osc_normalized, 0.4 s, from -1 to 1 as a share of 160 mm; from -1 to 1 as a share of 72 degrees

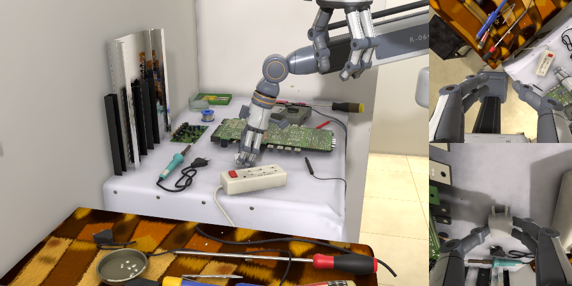R 521 -481 24, 31 -14 -94, 42 91 0, 31, tips 0 -24 144, 12 24 146, -12 24 146. L 586 -100 339, 0 0 -100, -1 -100 0, 39, tips 0 29 146, 12 -27 147, -12 -27 147. Camera 1073 388 489, -44 -81 -38, -87 49 -3

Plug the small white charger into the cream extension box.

[-0.031, 0.126, 0.223, 0.049, 0.002, 0.192, 0.74, 0.000, 0.000, 0.000, 0.000, 0.000, 0.000, 0.000, 0.000, 0.000, -0.046, -0.233, -0.295, -0.186, 0.094, -0.129, 0.38, 0.000, 0.000, 0.000, 0.000, 0.000, 0.000, 0.000, 0.000, 0.000]
